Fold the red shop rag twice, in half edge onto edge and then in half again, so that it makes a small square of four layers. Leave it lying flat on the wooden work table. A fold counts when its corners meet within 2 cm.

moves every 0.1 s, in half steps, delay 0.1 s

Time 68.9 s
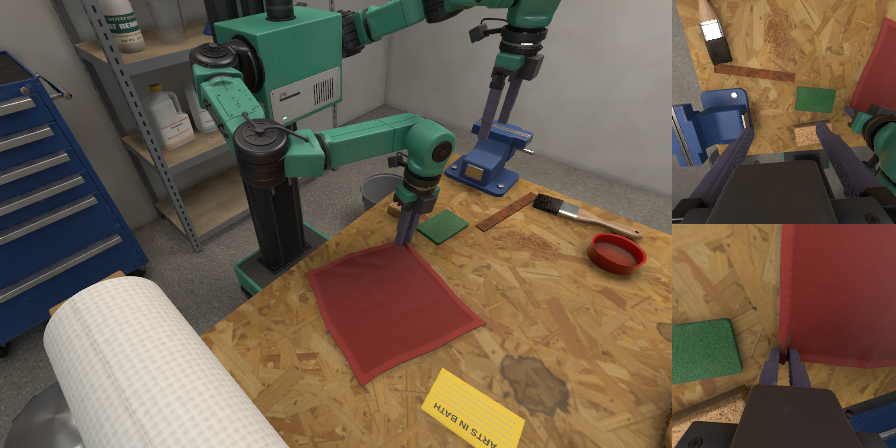C542 R536633378489599495409488459011e468570371 L579578403500600500431500428080e561531474

R492504497500500500495
R490504497
R490504499
hold
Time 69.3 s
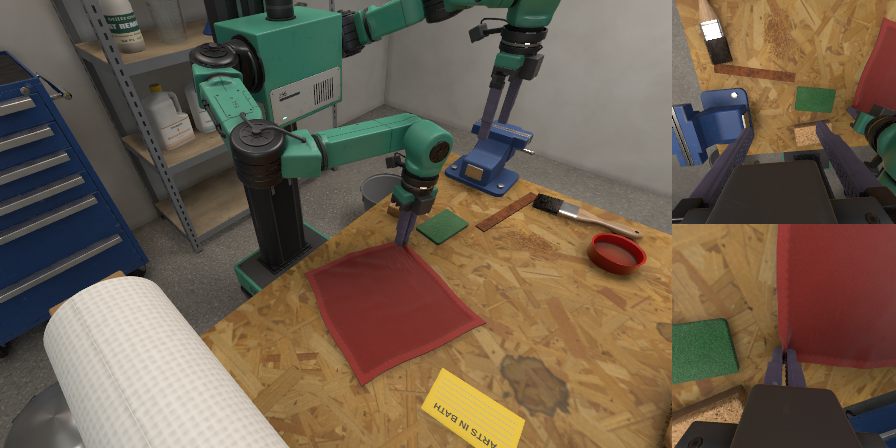C542 R535632377489599495409488460004e467570371 L579578403500600500431500428080e561531474

hold
R496504500
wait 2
R482468494503498494500
R465438484507498487500
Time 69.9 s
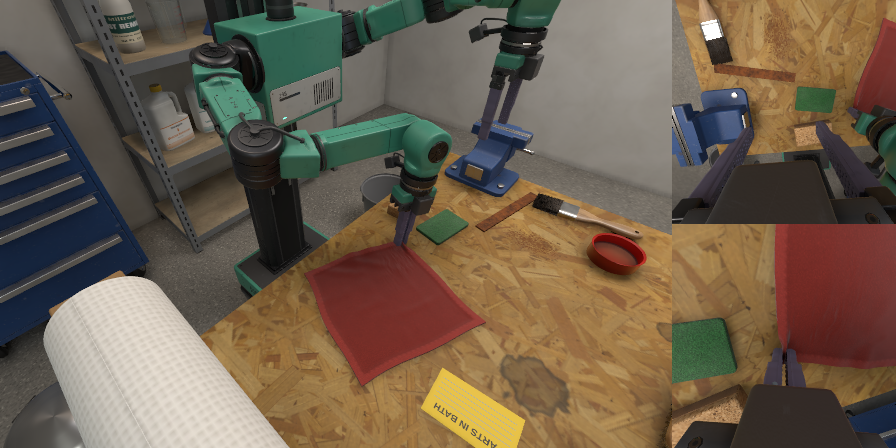C542 R534632377489599495409488459004e467570371 L579578403500600500431500428080e561531474

R444426474510496481500
R427430469512496477500
R415444463512496477500
R410462459512496477500
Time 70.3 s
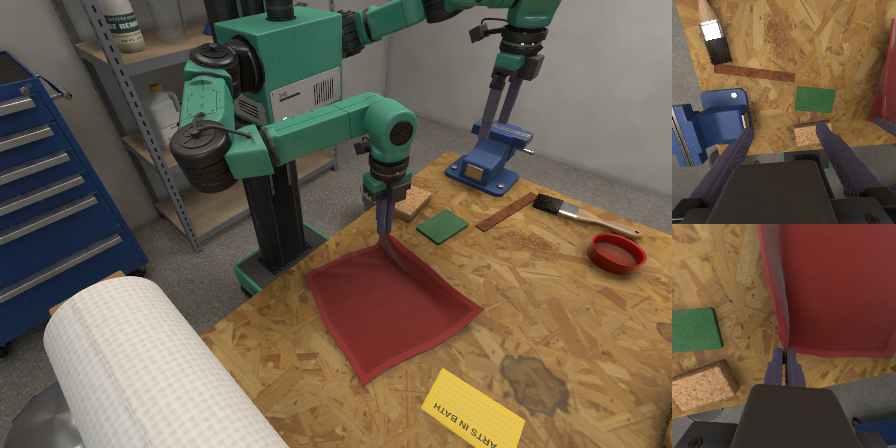C542 R522618371505600502410505457003e448566364 L579578403500600500431500428080e561531475

R406484456512496477500
R406502456512496477500
R413514461512496479500
R427520469510496481500
